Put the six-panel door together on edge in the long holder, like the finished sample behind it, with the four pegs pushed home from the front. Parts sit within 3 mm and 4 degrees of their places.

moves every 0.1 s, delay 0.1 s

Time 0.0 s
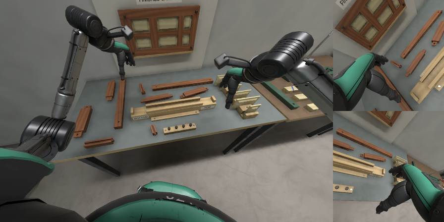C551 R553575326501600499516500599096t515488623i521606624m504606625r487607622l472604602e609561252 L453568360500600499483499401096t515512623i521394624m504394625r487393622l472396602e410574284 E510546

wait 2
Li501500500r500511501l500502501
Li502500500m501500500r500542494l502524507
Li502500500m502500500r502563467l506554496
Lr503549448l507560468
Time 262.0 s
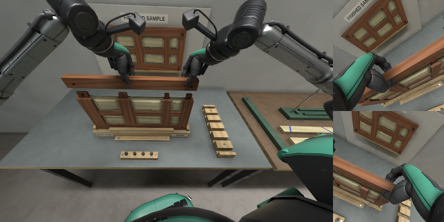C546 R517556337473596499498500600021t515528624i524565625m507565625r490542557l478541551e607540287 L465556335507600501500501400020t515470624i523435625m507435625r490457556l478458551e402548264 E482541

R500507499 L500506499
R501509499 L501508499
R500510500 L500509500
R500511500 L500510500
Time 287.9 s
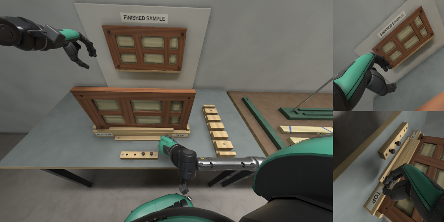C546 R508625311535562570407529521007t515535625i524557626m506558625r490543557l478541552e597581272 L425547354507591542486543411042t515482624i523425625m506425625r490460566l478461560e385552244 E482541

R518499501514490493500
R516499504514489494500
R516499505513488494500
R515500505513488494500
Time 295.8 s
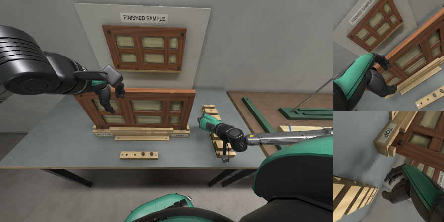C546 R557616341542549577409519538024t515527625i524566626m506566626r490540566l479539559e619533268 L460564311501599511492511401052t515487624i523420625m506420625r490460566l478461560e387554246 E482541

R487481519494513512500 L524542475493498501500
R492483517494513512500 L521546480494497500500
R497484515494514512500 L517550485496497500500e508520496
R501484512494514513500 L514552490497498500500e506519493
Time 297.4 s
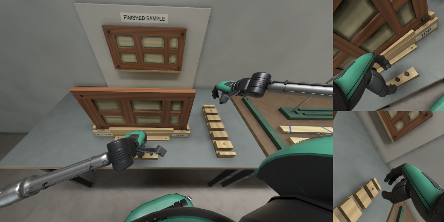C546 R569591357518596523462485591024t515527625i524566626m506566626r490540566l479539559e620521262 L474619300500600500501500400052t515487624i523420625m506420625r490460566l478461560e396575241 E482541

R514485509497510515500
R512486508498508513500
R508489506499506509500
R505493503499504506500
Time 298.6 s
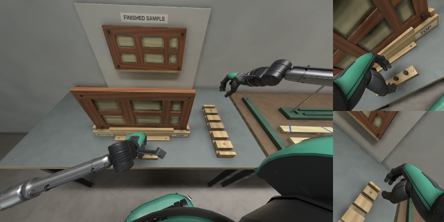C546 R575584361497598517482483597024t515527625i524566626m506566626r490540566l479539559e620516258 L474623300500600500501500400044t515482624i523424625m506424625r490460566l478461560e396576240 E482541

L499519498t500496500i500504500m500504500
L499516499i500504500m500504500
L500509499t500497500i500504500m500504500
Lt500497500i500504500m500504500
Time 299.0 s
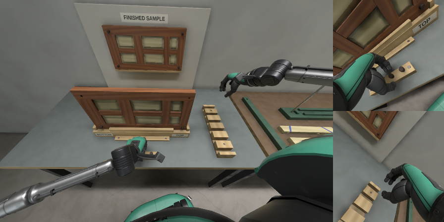C546 R575584361497598517482483597024t515527625i524566626m506566626r490540566l479539559e620516258 L474631299501600499501499400035t515478624i523429625m506429625r490460566l478461560e396578238 E482541

Lt500497500i500504500m500504500
L500500500t500497500i500504500m500504500
Lt500496500i500504500m500504500
Lt500496500i500504500m500504500
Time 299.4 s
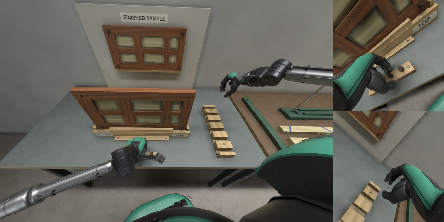C546 R575584361497598517482483597024t515527625i524566626m506566626r490540566l479539559e620516258 L474631299501600499501499400027t515475624i523433625m506433625r490460566l478461560e396579237 E482541

Lt500496500i500504500m500504500
Lt500496500i500504500m500504500
Lt500496500i500504500m500504500
Lt500496500i500504500m500504500
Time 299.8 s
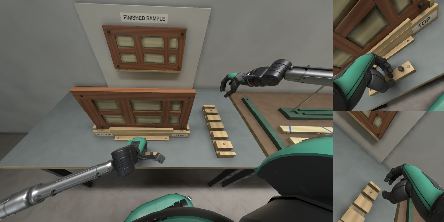C546 R575584361497598517482483597024t515527625i524566626m506566626r490540566l479539559e620516258 L474631299501600499501499400016t515470624i523439625m506439625r490460566l478461560e396579237 E482541

Lt500496500i500504500m500504500
Lt500496500i500505500m500504500
Lt500501500i500503500m500500501
Lt500496499i500501499m500501499r500500499
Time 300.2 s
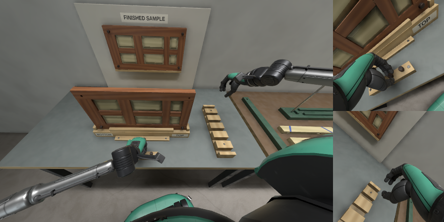C546 R575584361497598517482483597024t515527625i524566626m506566626r490540566l479539559e620516258 L474631299501600499501499400009t515467625i524443626m506443626r490460566l478461560e396579237 E482541

L500499500t501492498i499502499m500503498r500500497l501500497
L500494500t501493498i499501499m500502498
L499486500501500500500i499503499m500503499r500500497e496493503
L494476500504500500500r500500497l501499497
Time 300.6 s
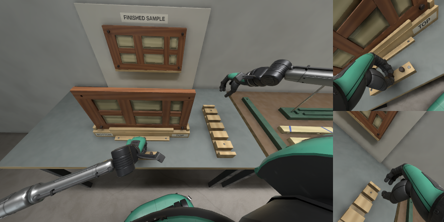C546 R575584361497598517482483597024t515527625i524566626m506566626r490540566l479539559e620517258 L474629299501600499501499400009t515466624i523442625m507442625r490460563l479461557e396578238 E482541

L489469501508500500500i500504499r500500497
L484471502513500501500t500494499
L479476503517500501500m499504499r500499498l500499498
L477480503518501500500r500499498
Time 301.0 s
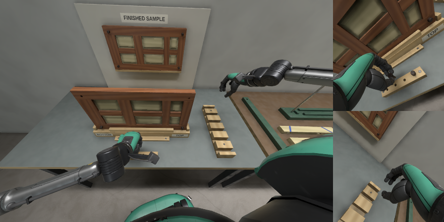C546 R575584361497598517482483597024t515527625i524566626m506566626r490540566l479539559e620517258 L469619300500599511501511401008t515466624i524443625m507443625r490460560l479460554e391574235 E482541

L477481504518500500500
L477481504518500500500t501493498r500499499l500499499
L477481504519500500500
L477481504519500500500e487485474
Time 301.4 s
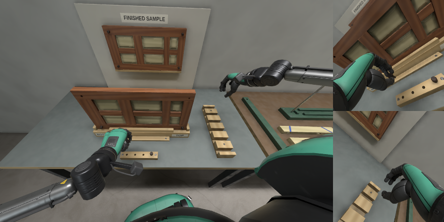C546 R575584361497598517482483597024t515527625i524566626m506566626r490540566l479539559e620517258 L458609304500592540501540408008t515466624i524443625m506443625r490459558l479459553e383569223 E482541

L477482504518500500500t500494498i499504499r499499499
L477482505518500500500
L477482504519500500500
L477482504519500501500
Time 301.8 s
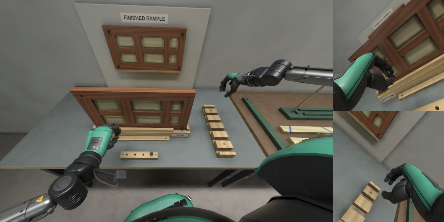C546 R575584361497598517482483597024t515527625i524566626m506566626r490540566l479539559e620517258 L448600306500577564501564423008t515466624i524443626m506443625r490458558l479459552e378563212 E482541

L477482505518500501500
L477482505518499500500
L477482505519499500500
L477482505519500500500
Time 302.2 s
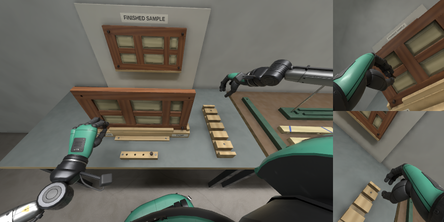C546 R575584361497598517482482597024t515527625i524566626m506566626r490540566l479539559e620517258 L438592309499557582501582443008t515466624i524443626m506443625r490458558l478459552e376558204 E482541

L477482505519500500500
L478482506519500500500
L478483506518500500500
L478483506518500500500
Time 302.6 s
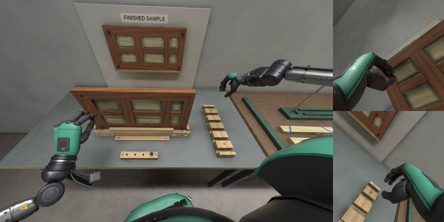C546 R575584361497598517482482597024t515527625i524566626m506566626r490540566l479539559e620517258 L430584311499535594501594465008t515466624i524443626m506443625r490458558l478459552e376557202 E482541

L477483506518500500500
L479484508517500500500e501503510
L482486509515500500500
L488490511510499500500
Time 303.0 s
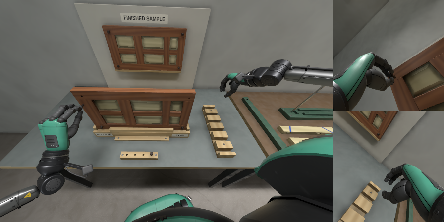C546 R575584361497598517482482597024t515527625i524566626m506566626r490540566l479539559e620517258 L419575315500507600500600493008t515466624i524443626m506443625r490458558l478459552e376558204 E482541

L495495512505499500500
L498498508
hold
hold
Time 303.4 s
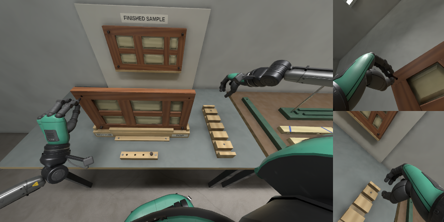C546 R575584361497598517482483597024t515527625i524566626m506566626r490540566l479539559e620517258 L417573319499500600500600500008t515466624i524443626m506443625r490458558l478459552e377560208 E482541

hold
L499500500500501500500
L499500502
L499500504
L500500506
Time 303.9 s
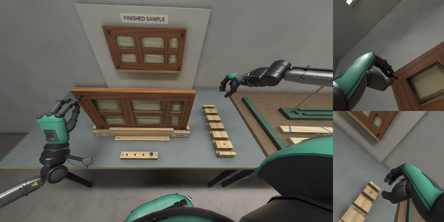C546 R575584361497598517482482597024t515527625i524566626m506566626r490540566l479539559e620517258 L416573319500500600500600500008t515466624i524443626m506443625r490458558l478459552e377560208 E482541

L500500509
L500499512
L500499511
L500500508
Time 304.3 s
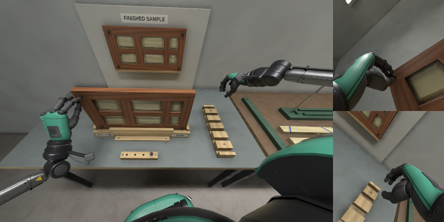C546 R575584361497598517482482597024t515527625i524566626m506566626r490540566l479539559e620517258 L416573323500500600500600500008t515466624i524443626m506443625r490458558l478459552e378562210 E482541

hold
hold
hold
Lt500497499i499502499m500502499
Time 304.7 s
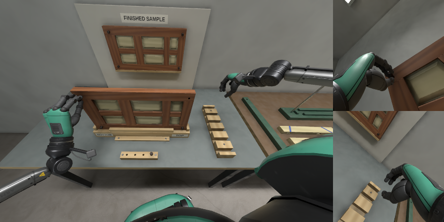C546 R575584361497598517482483597024t515527625i524566626m506566626r490540566l479539559e620517258 L416574325500500600500600500008t515466624i524443626m506443625r490458558l478459552e378562212 E482541

Lt499500500i500501500m500501500
Lt500501500i500499500m500499500
Lt500501500i500498500m500498500
Lt500502500i500497500m500497500
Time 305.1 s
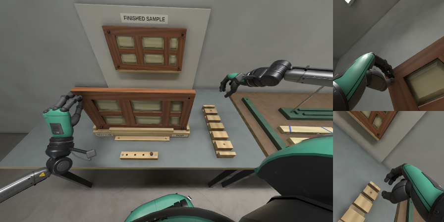C546 R575584361497598517482483597024t515527625i524566626m506566626r490540566l479539559e620517258 L416574325500500600500600500010t515468624i524442626m506443626r490458558l478459552e378562212 E482541

Lt500503500i500497500m500497500
Lt500506500i500492500m500492500r500501502l500501502
Lt500504500r500503503
Li500496500r500501506l501502503
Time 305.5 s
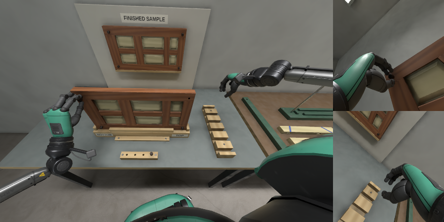C546 R575584361497598517482483597024t515527625i524566626m506566626r490540566l479539559e620517258 L416574325500500600500600500021t515472624i524436626m506436626r490459559l478459553e378562212 E482541

Lr500500505l501501503
Ll500500502
Lr500500502l500500502
L500500497r500500502l500500502
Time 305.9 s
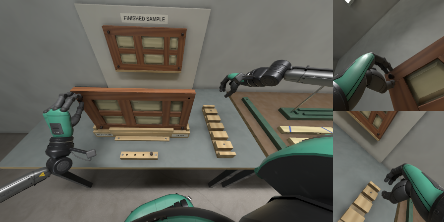C546 R575584361497598517482483597024t515527625i524566626m506566626r490540566l479539559e620517258 L416574325500500600500600500025t515473624i524434626m506433626r490460564l478460557e378562212 E482541

L500500491
L500496489l500500501
L500488491l500500501
L500485497
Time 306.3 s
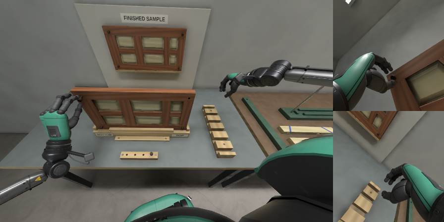C546 R575584361497598517482483597024t515527625i524566626m506566626r490540566l479539559e620517258 L416572322500500600500600500025t515473624i524434626m506433626r490460566l478460559e377561210 E482541

L500489505
L500494509
L500498508
L500499506
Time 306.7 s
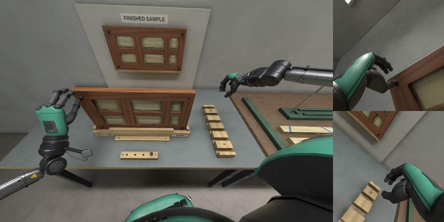C546 R575584361497598517482482597024t515527625i524566626m506566626r490540566l479539559e620517258 L416568323500500600500600500025t515473624i524434626m506433626r490460566l478460559e377560209 E482541

L500500505
L500500504
hold
hold
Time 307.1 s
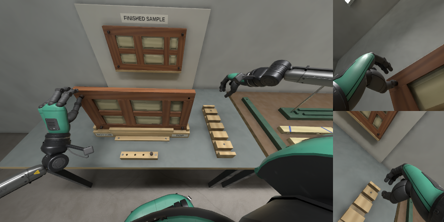C546 R575584361497598517482482597024t515527625i524566626m506566626r490540566l479539559e620517258 L416568326500500600500600500025t515473624i524434626m506433626r490460566l478460559e377561211 E482541

L500499499
L500499498t501499500
L500500497
L499500496
L500500493
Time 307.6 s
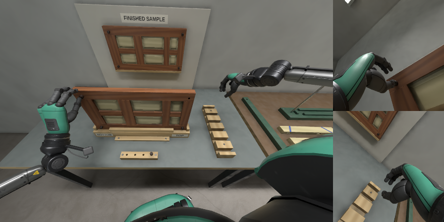C546 R575584361497598517482483597024t515527625i524566626m506566626r490540566l479539559e620517258 L416568325500500600500600500024t515473624i524434626m506433626r490460566l478460559e377560210 E482541

L500500493
Lt500501500
hold
hold
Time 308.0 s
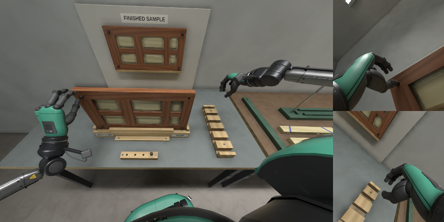C546 R575584361497598517482482597024t515527625i524566626m506566626r490540566l479539559e620517258 L416568323500500600500600500024t515472624i524434626m506433626r490460566l478460559e377559209 E482541

L501500494t500505500i500495500m501495500
L503502487498500500500t500510500i500489500m501490500
L510507482493500500500t500513500i500487500m500488500
L519511482488500500500t500509500
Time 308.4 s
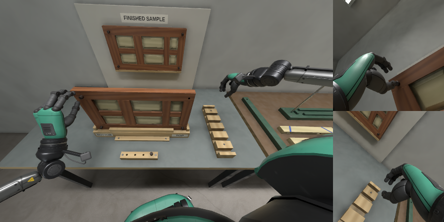C546 R575584361497598517482483597024t515527625i524566626m506566626r490540566l479539559e620517258 L416569321500500600500600500030t515476624i524431626m506430626r490460566l478460559e376558207 E482541

L525516486484500500500
L527518491482500500500
R500500500 L528519494481500500500
L529519494481500500500
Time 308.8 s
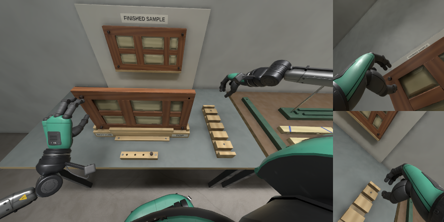C546 R575584361497598517482482597024t515527625i524566626m506566626r490540566l479539559e620517258 L425575315499520598501598480051t515486625i524420626m506420626r490460566l478460559e376556203 E482541

L529518494481501500500e501503507
L529518494481501500500
L528519494481500500500
L528520494481500500500
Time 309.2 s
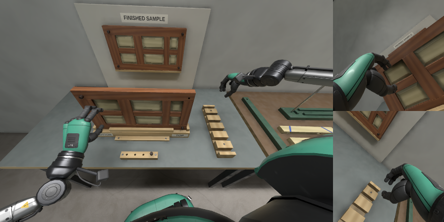C546 R575584361497598517482483597024t515527625i524566626m506566626r490540566l479539559e620517258 L437584312500546589501589454052t515487625i524420626m506420626r490460566l478460559e376558205 E482541

L528519495481500500500
L528519495480500500500
L529520495480500500500
L529520495481500500500e512516530
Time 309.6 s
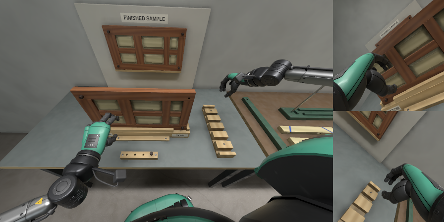C546 R575584361497598517482482597024t515527625i524566626m506566626r490540566l479539559e620516258 L451594308500572569501569428052t515487625i524420626m506420626r490460566l478460559e379565212 E482541

L528520495481500500500
L528520496480500500500
L528520496480500500500
L529520495481500500500
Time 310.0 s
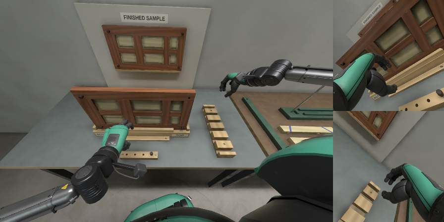C546 R575584361497598517482483597024t515527625i524566626m506566626r490540566l479539559e620516258 L464604305500589546501546411052t515487625i524420626m506420626r490460566l478460559e385572225 E482541

L529520495481500500500
L528520495481500500500e526512528
L526519496482500500500e526509525
L523517497484499500500e524508520
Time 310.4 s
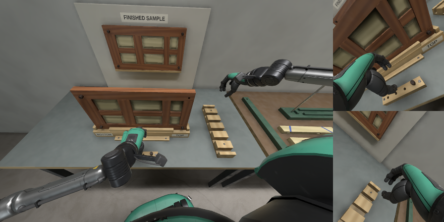C546 R575584361497598517482482597024t515527625i524566626m506566626r490540566l479539559e620516258 L476613302500598519501519402052t515487625i524420626m506420626r490460566l478460559e396579238 E482541

L517512497489499500500e518507514
L511507498493500500500
L505503499
hold
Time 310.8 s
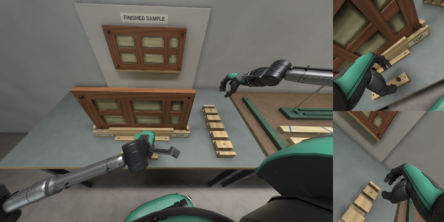C546 R575584361497598517482483597024t515527625i524566626m506566626r490540566l479539559e620516258 L484619300499600501501501400052t515487625i524420626m506420626r490460566l478460559e404581245 E482541

hold
L499507500500500499500t500496500i500503500m500503500
L499514500t500494500i500505500m500506500
L499519499t500494500i500505500
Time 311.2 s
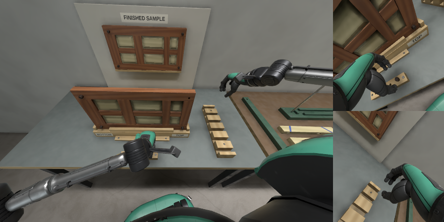C546 R575584361497598517482482597024t515527625i524566626m506566626r490540566l479539559e620516258 L484620300500600500501500400050t515486625i524420626m506421626r490460566l478460559e405582244 E482541

L499521498t500495500i500506500m500506500
L499519499500500499500t500496500i500506500m500506500
L499515499t500496500i500506500m500506500
L499509499t500496500i500506500m500506500
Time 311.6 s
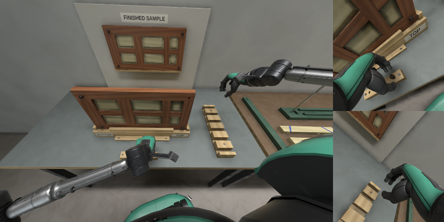C546 R575584361497598517482483597024t515527625i524566626m506566626r490540566l479539559e620516258 L484629300501600500501500400036t515479625i524428626m506429626r490460566l478460559e404584241 E482541

Lt500495500i500506500m500506500
Lt500495500i500506500m500506500
Lt500495500i500506500m500506500
Lt500495500i500506500m500506500
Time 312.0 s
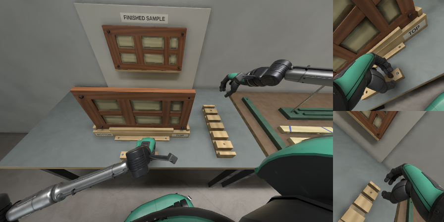C546 R575584361497598517482483597024t515527625i524566626m506566626r490540566l479539559e620516258 L484631299501600500501500400023t515474625i524436626m506437626r490460566l478460559e404585240 E482541

Lt500495500i500506500m500506500
Lt499495500i500506500m500506500
Lt499495500i500506500m500506500
L500500500t500498499i499502499m500502499
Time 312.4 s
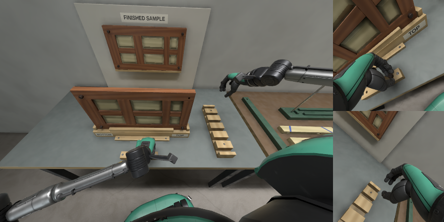C546 R575584361497598517482483597024t515527625i524566626m506566626r490540566l479539559e620516258 L484631299501600500501500400010t515468625i524443626m506444626r490460566l478460559e404585240 E482541

Lt501493497i499503498m500503497r500500499l501500499
Lt501491497i499504498m500503497r500500497l501500497
hold
Lr500500497l501500498
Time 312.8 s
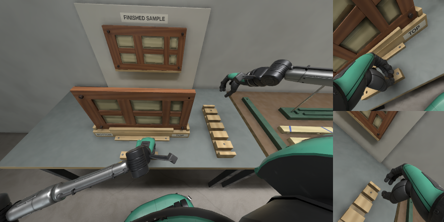C546 R575584361497598517482483597024t515527625i524566626m506566626r490540566l479539559e620516258 L484631299501600500501500400008t515467624i524444626m506445625r490460565l479460558e404585240 E482541

Lt500493498r500500497l500500498
L500498500l500500498
L500493500r500500497l500500498
L501486500
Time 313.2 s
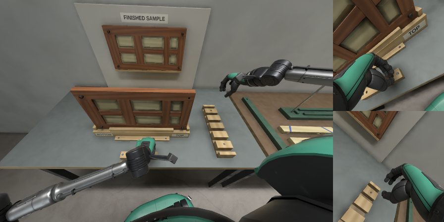C546 R575584361497598517482483597024t515527625i524566626m506566626r490540566l479539559e620516258 L484631299501600500501500400007t515466624i524444626m506445625r490460561l479460555e404585240 E482541

L503477503504499501500t501493498r500499498l500499498e502495509
L506471506508498502500e505495513
L510474509513497503500
L513480511516496504500r500499499l500499499
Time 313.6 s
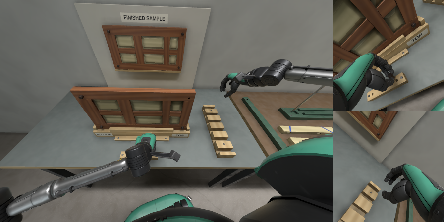C546 R575584361497598517482483597024t515527625i524566626m506566626r490540566l479539559e620516258 L485622301500600506503506400007t515466624i524444626m506445625r490459559l478459553e405583244 E482541

L514483512517496504500
L514483511518496504500
L514483510518496503500
L514483510518497503500
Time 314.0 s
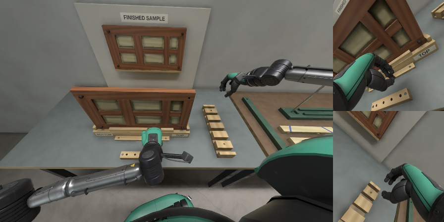C546 R575584361497598517482483597024t515527625i524566626m506566626r490540566l479539559e620516258 L491614307493595530507531405007t515466624i524444626m506445625r490458558l478459552e412584248 E482541

L515482509518498503500e516498512
L515482508518499502500e515497512
L515482507519499502500e515497510
L516482506519500502500e515499509
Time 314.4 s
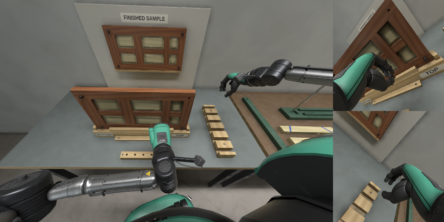C546 R575584361497598517482482597024t515527625i524566626m506566626r490540566l479539559e620516258 L497605312488583554509555417007t515466624i524444626m506445625r490458558l478459552e419584253 E482541

L516480506518500501500e515502504
L516481505518501501500e515507499
L517481503519502501500e514509496
L517482502518502501500e513508496
